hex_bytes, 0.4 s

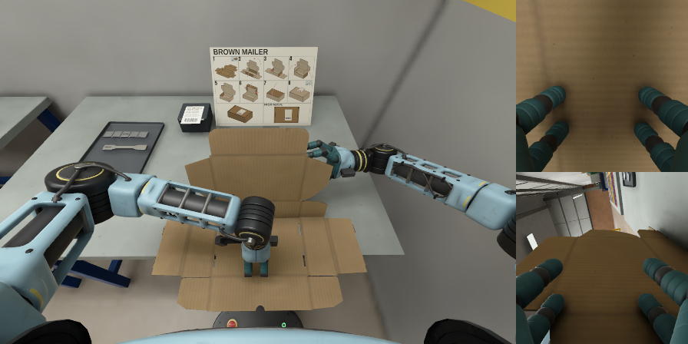R 117 413 344, -99 0 -11, 2 98 -18, 69, tips 19 -42 131, 19 43 131, -19 42 131, -19 -44 132. L -4 565 156, 0 100 0, 0 0 100, 62, tips 18 39 131, 19 -39 131, -19 -39 131, -19 39 131. Base. Head 0 52. Camera 1432, 0 79 61, 100 0 0

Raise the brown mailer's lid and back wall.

70A89A37B5CF8DC6578FA8008807EE8007477E78007497E78008A17E87FF7FE7FF80080080073C80080080080080F806800800800800800800800800800800800
